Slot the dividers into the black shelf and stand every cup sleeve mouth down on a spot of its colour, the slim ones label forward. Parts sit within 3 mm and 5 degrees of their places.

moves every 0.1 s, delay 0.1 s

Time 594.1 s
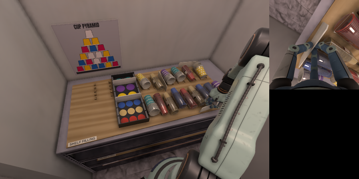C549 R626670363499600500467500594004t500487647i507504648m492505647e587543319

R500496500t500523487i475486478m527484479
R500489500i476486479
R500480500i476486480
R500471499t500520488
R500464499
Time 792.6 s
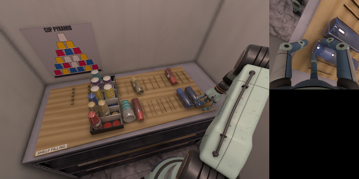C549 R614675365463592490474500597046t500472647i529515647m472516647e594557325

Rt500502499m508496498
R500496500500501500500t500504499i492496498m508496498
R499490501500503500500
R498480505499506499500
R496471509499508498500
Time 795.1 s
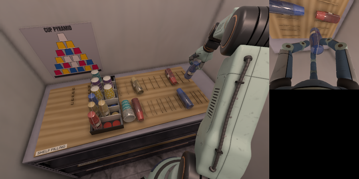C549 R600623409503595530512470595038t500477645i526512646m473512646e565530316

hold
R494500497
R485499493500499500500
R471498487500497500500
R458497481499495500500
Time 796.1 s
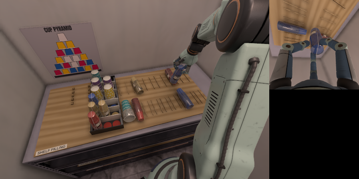C549 R566620394496597523483477596038t500477645i526512646m473512646e550519303

R439494481493474498500
R438495482494475498500
R437495482494475498500
R438495483494476497500
R437495483495476497500
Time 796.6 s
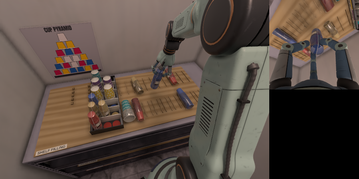C549 R532617383493599508439489578038t500477645i526512646m473512646e540517299

R437496484496477497500
R438497484496478496500
R438497483496478496500
R437497483497478496500
R438498483498480496500
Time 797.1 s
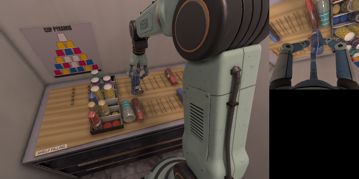C549 R498615373500600499411500545038t500477645i526512646m473512646e527520299

R438498484498482497500
R437499484499485498500
R440501486499489498500
R449505488499493499500
R460509491500496500500
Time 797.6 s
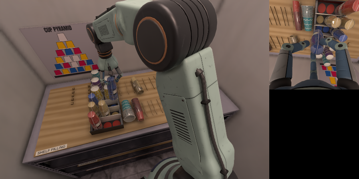C549 R467615365507600498402507520038t500477645i526512646m473512646e514525301

R477513495
R492515499
R499511500
R501506500
R501503500
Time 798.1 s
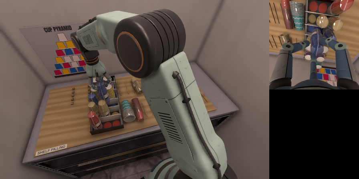C549 R456621362507600498402507516038t500477645i526512646m473512646e507530303

hold
hold
R500500500
hold
hold
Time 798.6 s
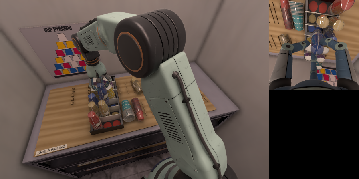C549 R456622362507600498402507516038t500477645i526512646m473512646e507530303

hold
hold
hold
hold
hold
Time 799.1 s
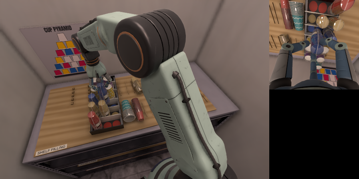C549 R456622362507600498402507516038t500477645i526512646m473512646e507530303

hold
hold
hold
hold
R499503499
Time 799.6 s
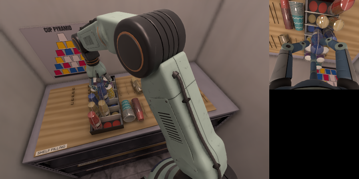C549 R456622362507600498402507516038t500477645i526512646m473512646e507530303

R498507498
R498510497
R497513497
R496517498
R496521499
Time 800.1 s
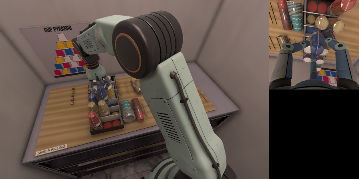C549 R455627361507600498402507516038t500477645i526512646m473512646e505531304

R497522499
R498521500
R499517500500500500500
R500514500
R500510500
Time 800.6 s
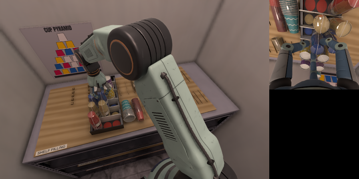C549 R454637361507600498402507516038t500477645i526512646m473512646e503535307

R501506500
R501503500
hold
hold
hold
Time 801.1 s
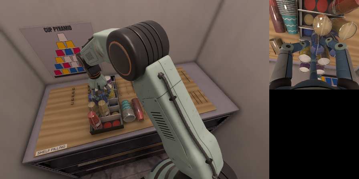C549 R454641361507600498402507516038t500477645i526512646m473512646e502536307

hold
R500501500t500499500
R501503500t500497501i496501499m505501499
Rt500492501i501504500m500504500
Rt500489501i504506500m496505500
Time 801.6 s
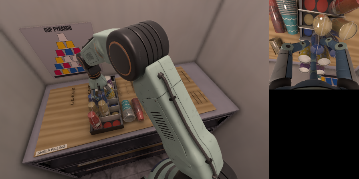C549 R454641361507600498402507516039t500476645i526512646m473512646e502536308

Ri504505500m496505500
Ri504504500m496504500
Ri502501500m499502500
Rt500499500
R501500500i499500500m500499500
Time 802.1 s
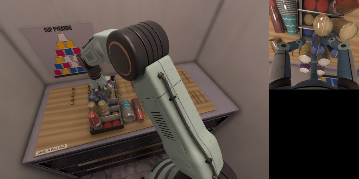C549 R454641361507600498402507516055t500465646i531518646m469518647e502536308

Ri499500500
R500499500
R499495500
R501490500
R506485503
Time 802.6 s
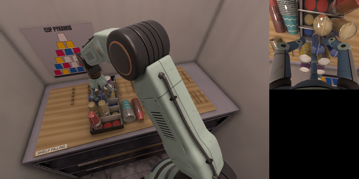C549 R454640361507600498402507516055t500465646i530518646m469517647e502535307

R514482506
R529486513500502500500
R544492520500505500500
R554499524500509500500
R556502525500513500500
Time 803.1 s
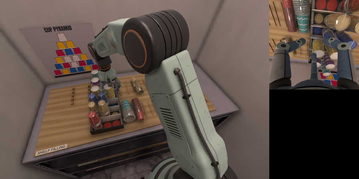C549 R473633369506600497403507524055t500465646i530518646m469517647e513530308

R558505525500517501500
R558506526501519501500
R559507526501520500500
R558508526501520500500
R557508525501520500500
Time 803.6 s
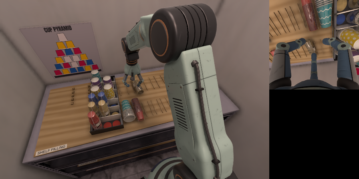C549 R501636382503600496415505553055t500465646i530518646m469517647e524529313

R558509525501520500500
R558509526501520500500
R557508526501520500500
R556508525501519500500
R557509525502519500500
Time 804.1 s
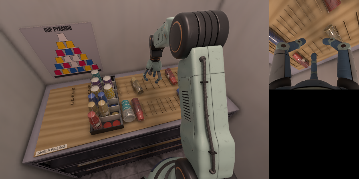C549 R536642398501600496444503583055t500465646i530518646m469517647e540536324

R558510526502520500500
R557511525502519500500
R557512525501517500500
R555513525501515500500
R552517523501511499500
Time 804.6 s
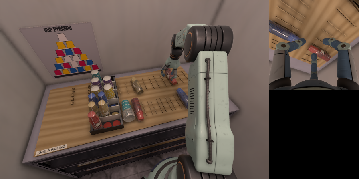C549 R564647410499600498473502596055t500465646i530518646m469517647e552546332

R545519520501507499500
R529520514
R514520507
R505515502
R501509500
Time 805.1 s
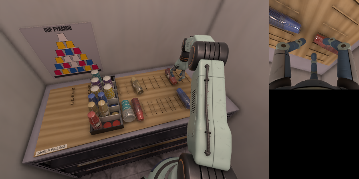C549 R582657418499600499482501598055t500465646i530518646m469517647e563561340

R500504500501500500500
hold
hold
R499500500
hold
hold
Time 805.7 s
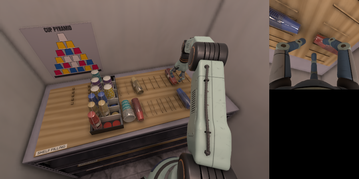C549 R582659418499600500482500598055t500465646i530518646m469517647e563562341

R500505500t500499500i501500500m499501500
R500512500
R500521500
R500528501
R500528501
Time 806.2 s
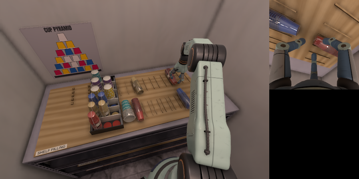C549 R582664418499600500482500598056t500464646i531518646m468518647e563565342

R500522501
R500514500
R500510499
hold
R500501500
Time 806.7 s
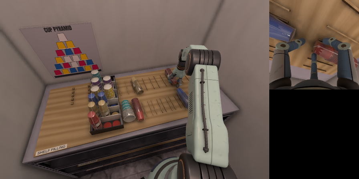C549 R582675418499600499482500598057t500464646i531518646m468518647e564571344

hold
hold
Rt500511500i490495500m510494500
R500500500500499500500t500503499i496498499m504498499
Rt500503500i497498500m503498500
Rt500504500i501500500m500501500
